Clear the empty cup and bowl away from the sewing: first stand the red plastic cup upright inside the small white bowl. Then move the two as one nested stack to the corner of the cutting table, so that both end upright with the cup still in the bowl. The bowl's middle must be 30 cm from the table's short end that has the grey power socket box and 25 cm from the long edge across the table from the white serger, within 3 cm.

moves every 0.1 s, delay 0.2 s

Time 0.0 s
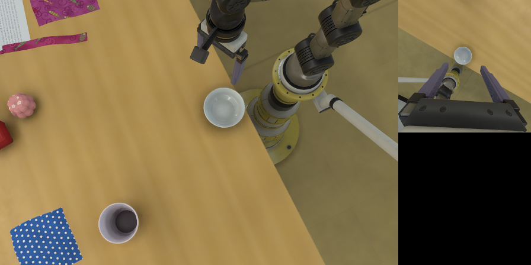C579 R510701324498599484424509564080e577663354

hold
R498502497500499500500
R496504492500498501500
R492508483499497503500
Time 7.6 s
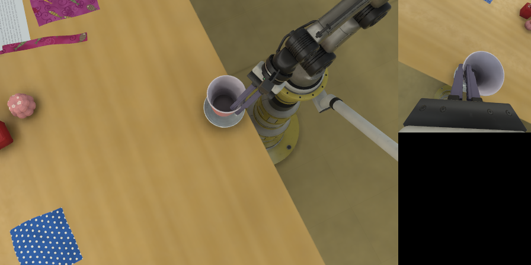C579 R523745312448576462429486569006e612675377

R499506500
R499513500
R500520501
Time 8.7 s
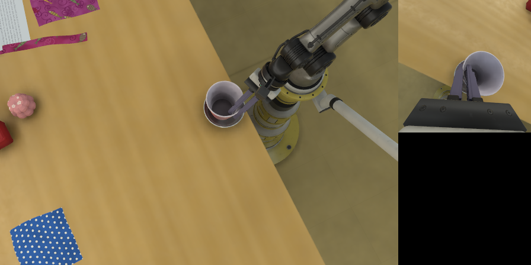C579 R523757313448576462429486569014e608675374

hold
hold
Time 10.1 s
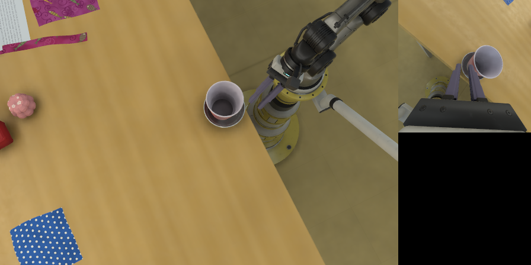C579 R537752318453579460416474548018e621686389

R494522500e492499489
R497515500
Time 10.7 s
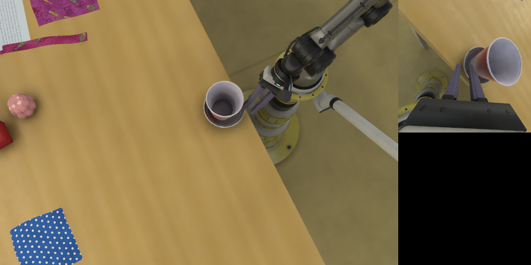C579 R534766318453580463414468539018e616686382

R500500500
R498503499
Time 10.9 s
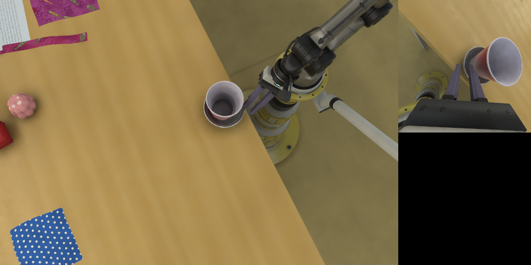C579 R534766318453580463414468539018e616685382

R496507497
R494510495
R494511494
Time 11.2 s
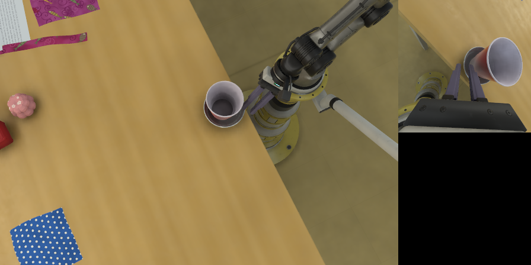C579 R534767318453580463414468539018e616685382

R494511495
R495510495
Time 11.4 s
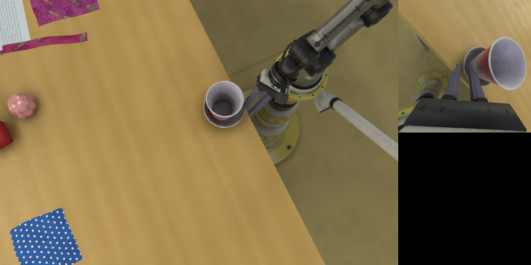C579 R532769317453580463414468539018e613684380

R495509496
R496508496
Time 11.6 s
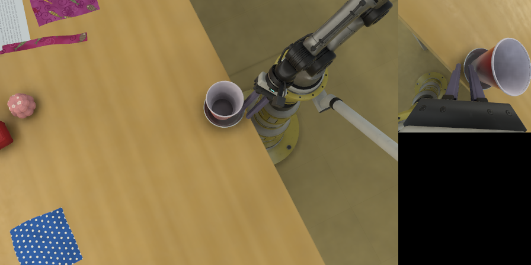C579 R531771316453580463414468539018e610683377

hold
hold
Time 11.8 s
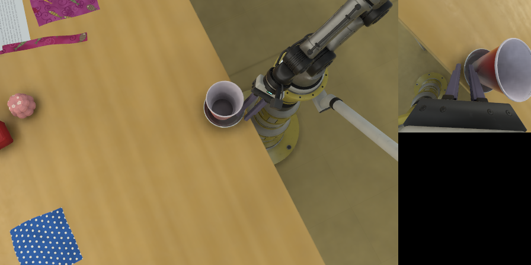C579 R530774315453580463414468539018e607682376

R500500500
R500501500500500500482
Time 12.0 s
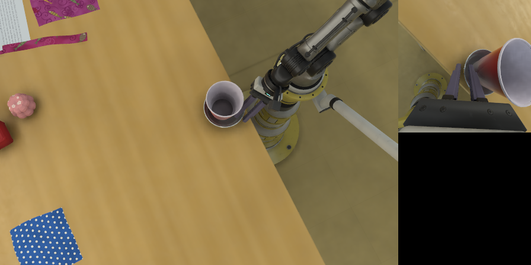C579 R530775314453580463414468539018e606682375

hold
hold
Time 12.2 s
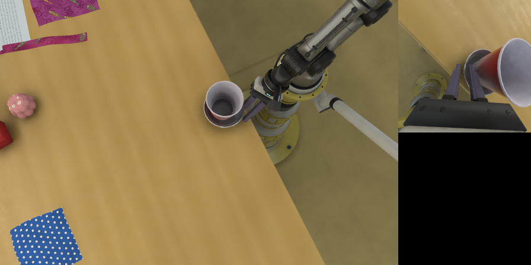C579 R530775314453580463414468539017e606682375

hold
hold
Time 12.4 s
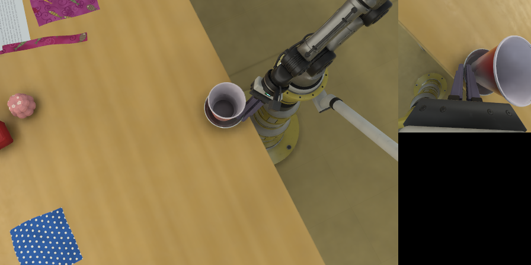C579 R529775314453580463414468539006e606682375

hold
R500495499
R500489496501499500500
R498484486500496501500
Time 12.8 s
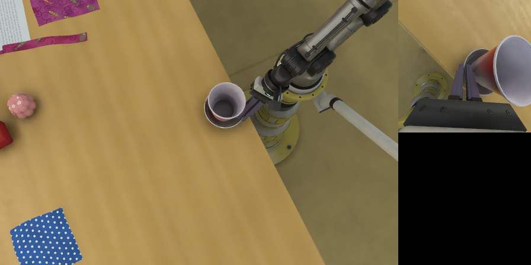C579 R530775314453580463414468540005e606682375

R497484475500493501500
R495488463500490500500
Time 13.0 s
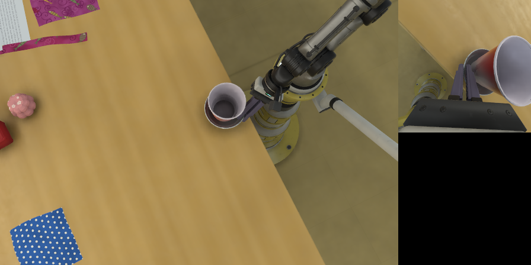C579 R530772313454580463413468538005e606682376

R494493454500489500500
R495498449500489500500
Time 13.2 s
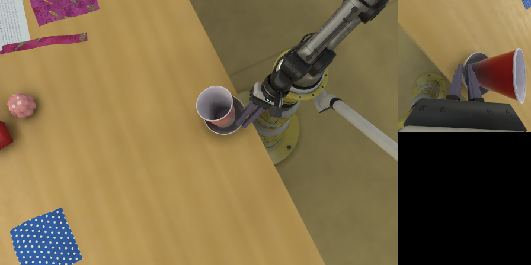C579 R529769308455580461412467534010e603680375

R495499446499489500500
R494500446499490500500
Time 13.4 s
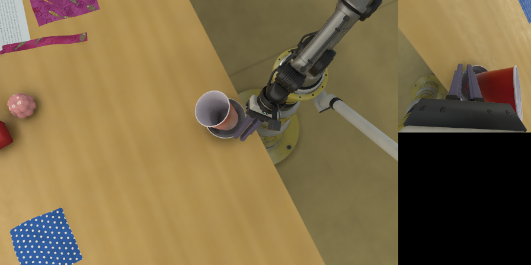C579 R527767298458580458409467527010e595678370

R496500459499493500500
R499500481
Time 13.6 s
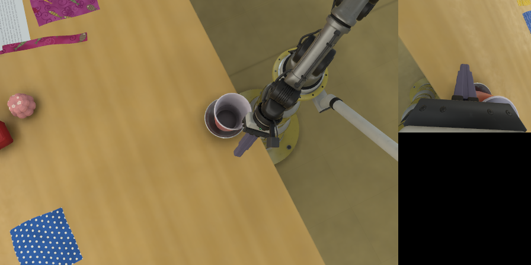C579 R525767284463580453407467518000e587676363

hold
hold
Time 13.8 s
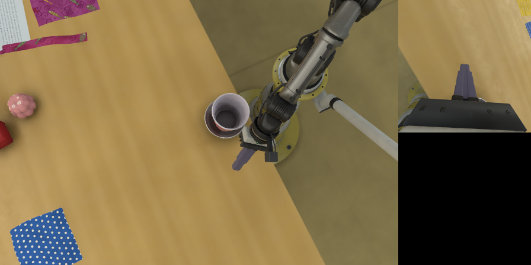C579 R525767276465580452406467514000e582676356

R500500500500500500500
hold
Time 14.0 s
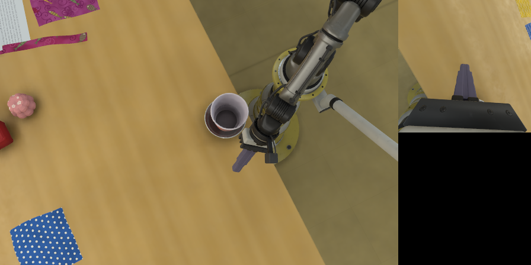C579 R525767276465580451406467514000e581676356

R501500502500500500513
R503499507
R506498515500501500500
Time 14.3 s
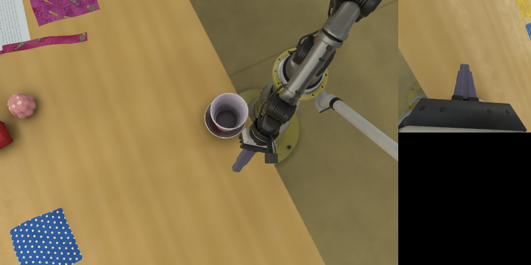C579 R525767276465580452406468514000e581676356

R511498524500502500500
R515497533500503500500
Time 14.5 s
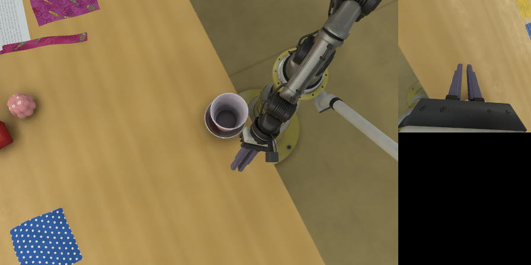C579 R525767277465580452406467514013e582676357

R519496541500503500500
R520496545500504500500
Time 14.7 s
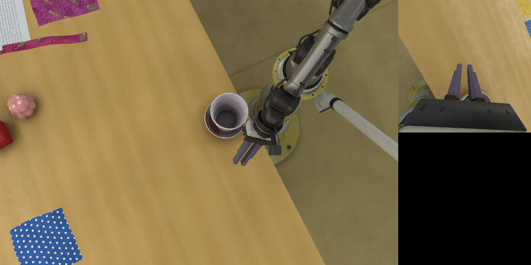C579 R527767281465580452407467515013e586676362

R519497545500505500500
R516498541501506500500
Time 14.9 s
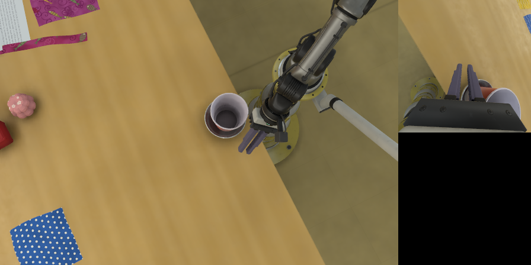C579 R532766291463580452407467517013e593677371

R508500534501507499500
R500501525501508499500
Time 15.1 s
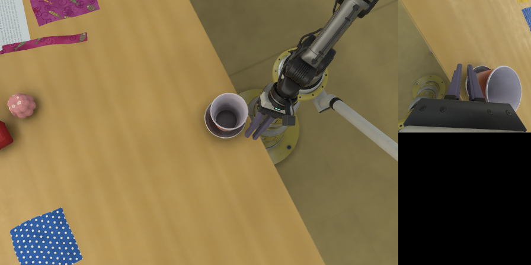C579 R535765299462580453408467520013e601680380

R493503513501507500500
R490503505500504500500
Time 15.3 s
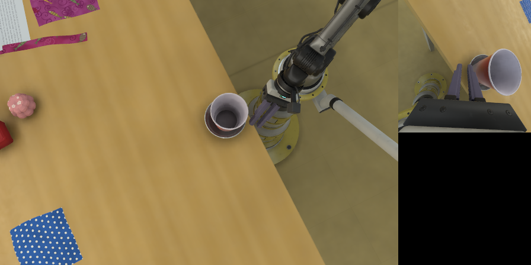C579 R539765309459580456409467526013e608684386

R493502501500502500500
hold
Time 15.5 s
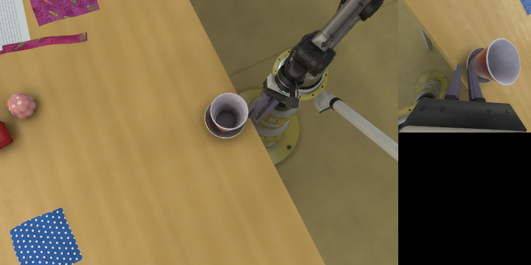C579 R538765312457580458410468530013e610684386

R500500500
hold
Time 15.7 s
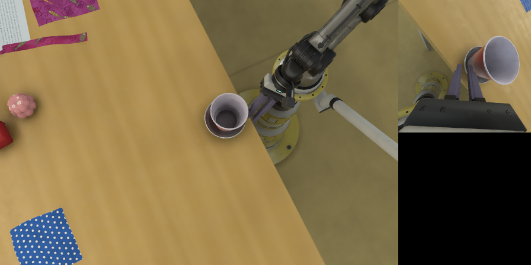C579 R536766312456580459411468532013e611684384

R499501499
R497505497
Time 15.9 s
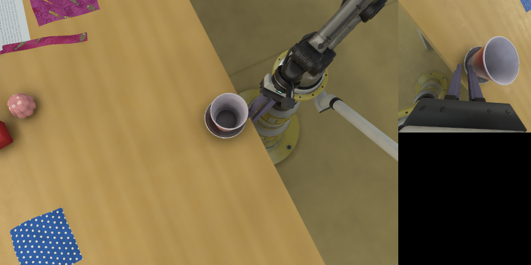C579 R536766312456580459411467532013e610684384

R496509496
R494511494
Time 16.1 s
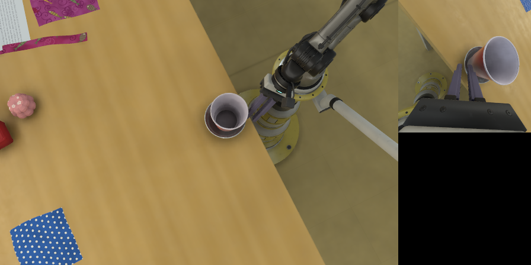C579 R536766312456580459411467532013e610683383

R493512493
R494512494
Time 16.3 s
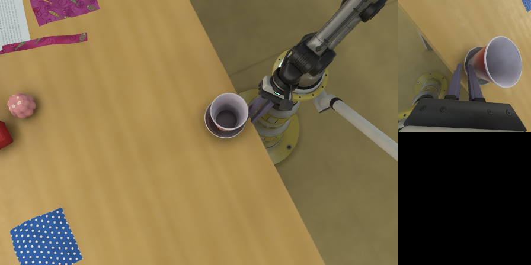C579 R535768311456580459411467532013e608683382

R495511495
R495509495
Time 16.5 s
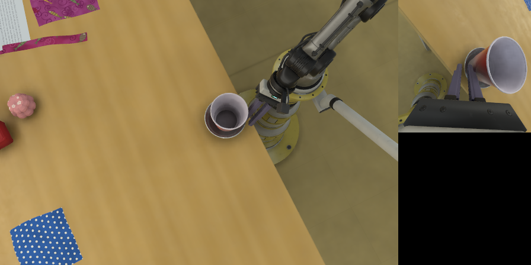C579 R533771310456580459411467532013e605682379

R496506496
hold
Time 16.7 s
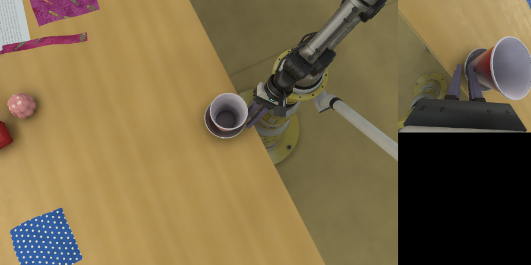C579 R532773309456580459411467532013e602681376

R500501500
R500500500500500500487
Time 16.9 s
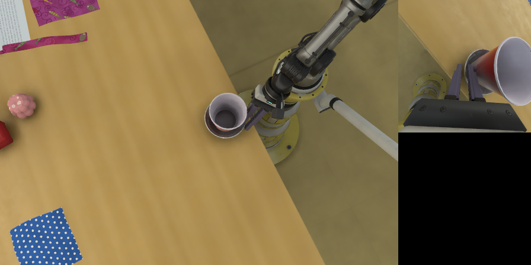C579 R531774308456580459411467532013e600681374

R500500500
hold
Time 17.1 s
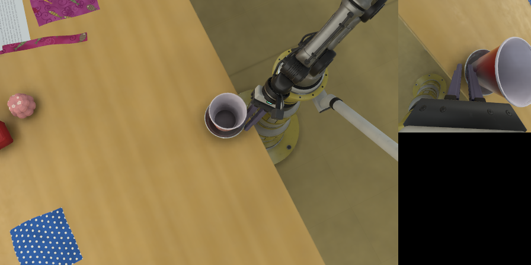C579 R531775307456580459411467532013e600681374

hold
hold
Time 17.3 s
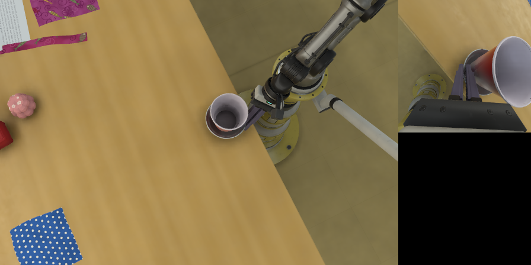C579 R531775307456580459411467532004e600681374

hold
R500496499
R500490497500499500500
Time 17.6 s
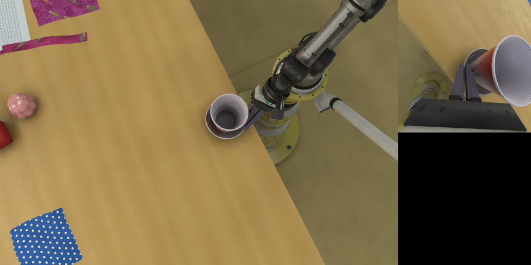C579 R531775307456580459411467532004e600681374

R497485488500497501500
R496485479500495500500
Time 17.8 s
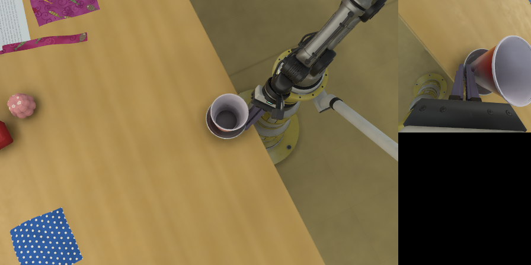C579 R531774307456580459411468532004e600681374

R495487468500493500500
R494491459500491501500
